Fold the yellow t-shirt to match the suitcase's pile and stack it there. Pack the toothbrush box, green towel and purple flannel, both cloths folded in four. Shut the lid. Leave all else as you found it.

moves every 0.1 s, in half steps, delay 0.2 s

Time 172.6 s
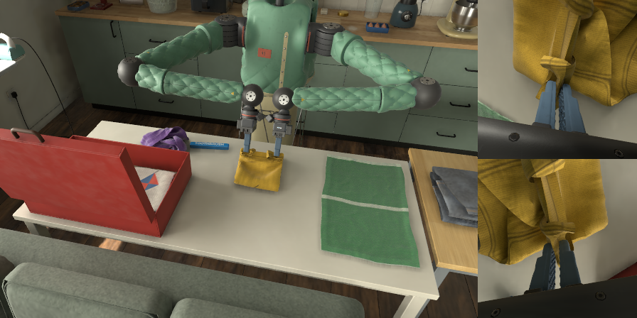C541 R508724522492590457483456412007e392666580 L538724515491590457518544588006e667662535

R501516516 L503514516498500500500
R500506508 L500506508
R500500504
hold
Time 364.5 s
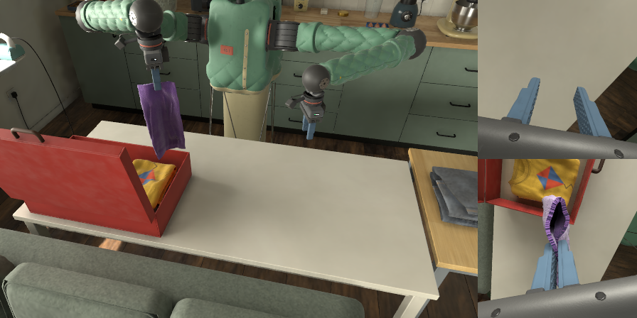C541 R435638490500600500475500597005e361614589 L562692507500600500485500599045e663634583

R416494505500520500500e475508520
R416496505500518500500e475512520
R416498507500516500500
R418500507500514500500
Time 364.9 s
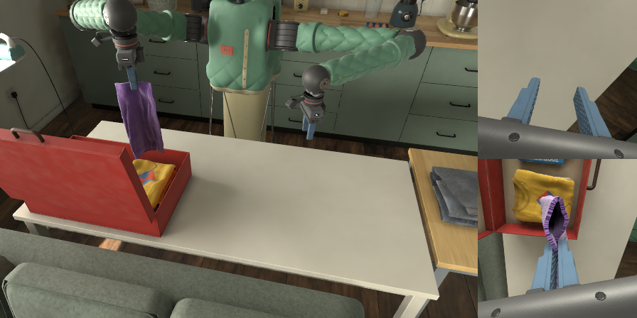C541 R418638491500600500490500600005e353614595 L562692507500600500485500599045e663634583

R418500507498512500500
R418502507498512500500e481512513
R416504507500512500500e483508515
R418504507500512500500
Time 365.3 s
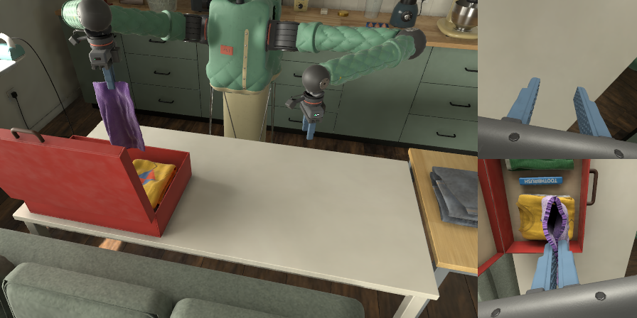C541 R400638491500600500500500600005e346617601 L562692507500600500485500599045e663634583

R416508509500512500500
R416510509500512500500
R418512509500512502500
R418514509500512502500e487514511
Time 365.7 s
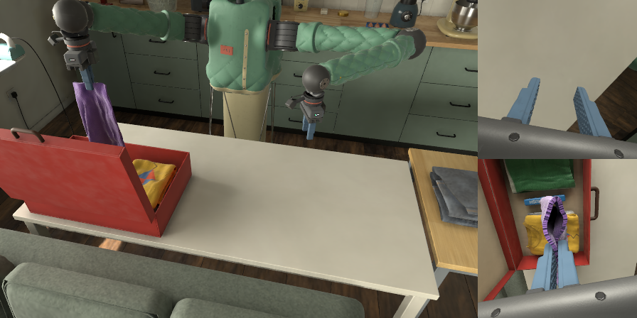C541 R383640492500600500509500600005e340619607 L562692507500600500485500599045e664635583

R423524511500510500500e485518511
R431532510498506500500e485524509
R438540510500504500500e488526505
R450538507500504500500
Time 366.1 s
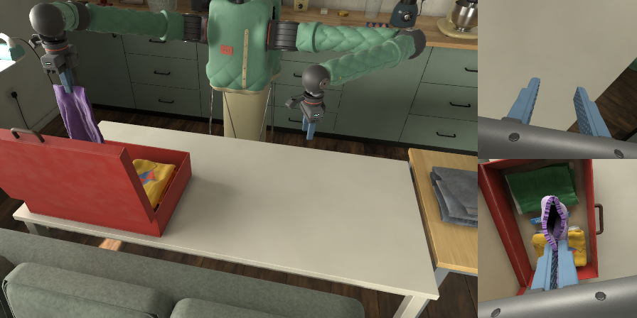C541 R366644494500600500517500599005e334621613 L562692507500600500485500599045e664634583

R464532506
R478522507
R490508505
R496500504500502500500
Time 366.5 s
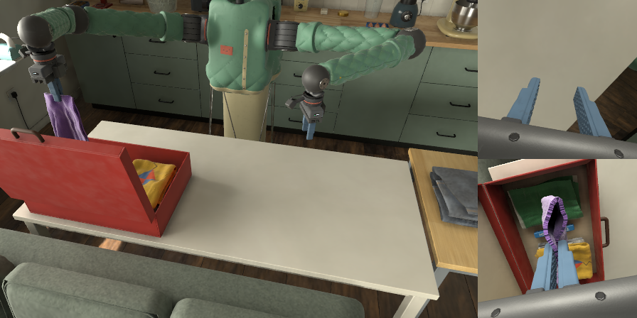C541 R355652495500600500519500598005e330626617 L562692507500600500485500599045e664635583

R500496502
hold
hold
hold
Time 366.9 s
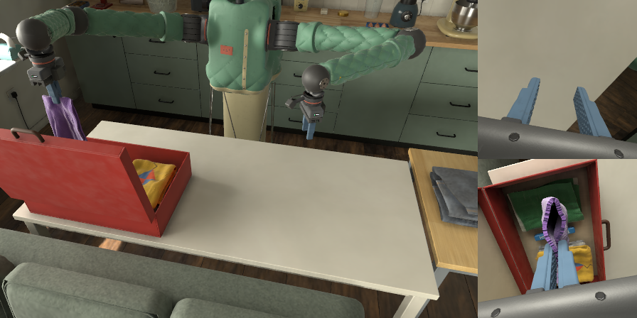C541 R354654495500600500520500598005e330627617 L562692507500600500485500599045e664634583

hold
hold
hold
hold
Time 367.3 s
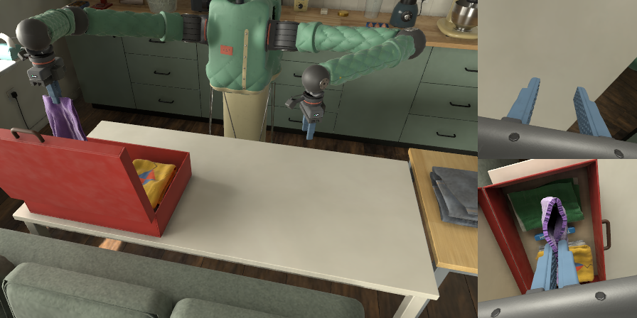C541 R354654495500600500520500598005e330627617 L562692507500600500485500599045e664635583

hold
hold
hold
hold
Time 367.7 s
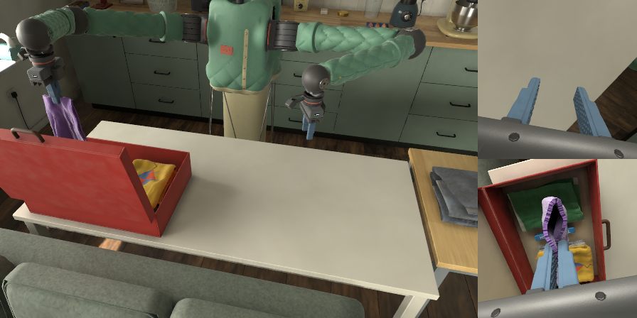C541 R354654495500600500520500598005e330627617 L562692507500600500485500599045e664635583

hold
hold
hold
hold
